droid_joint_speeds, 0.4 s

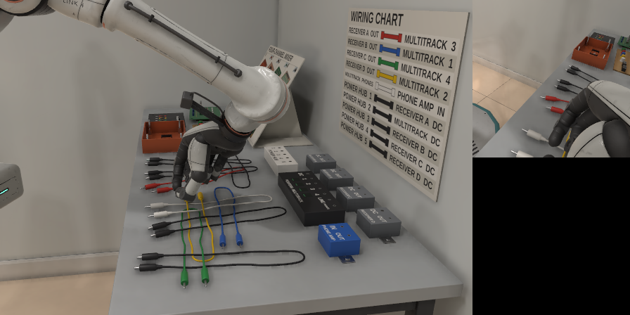R joints -11 52 69 -11 114 -145, 548 180 46, -36 -21 -91, -50 87 -1, 4, tips 25 48 155, 26 85 156, 9 62 106, -14 57 94, -31 56 85. Torso joints 449. Base. Camera 839 -590 422, -20 92 -34, 98 21 0

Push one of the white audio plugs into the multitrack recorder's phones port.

[0.05, -0.06, 0.20, 0.13, -0.16, 0.12, 0.97, 0.000, 0.000, 0.000, 0.000, 0.000, 0.000, 0.000, 0.000, 0.000, 0.000, 0.000, 0.000, 0.000, 0.000, 0.000, 0.000, 0.000, 0.000, 0.000]
